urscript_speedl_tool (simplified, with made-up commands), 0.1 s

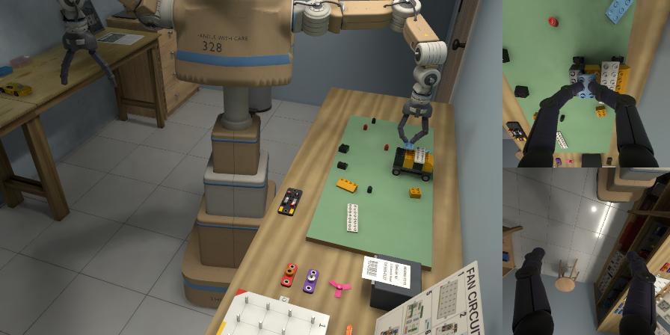R -469 488 1147, 0 100 0, 99 0 -11, 126, tips 0 -74 146, 0 74 147. L 552 753 1267, -1 100 0, 94 1 -33, 6, tips 0 11 146, 0 -12 148. Base. Camera 892, 0 57 82, 100 0 0

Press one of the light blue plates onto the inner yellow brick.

right: speedl(in_tool([-0.005, -0.002, 0.000, 0.00, 0.00, 0.00]), a=5)
right: rq_move(0)
right: set_thumb([0.000, 0.000, 0.000])
right: set_index([0.000, 0.000, 0.000])
left: speedl(in_tool([-0.073, 0.021, 0.019, 0.00, 0.00, 0.00]), a=5)
left: rq_move(255)
left: set_thumb([0.000, 0.010, 0.010])
left: set_index([0.000, -0.020, 0.020])
set_base([0.000, 0.000, 0.00])
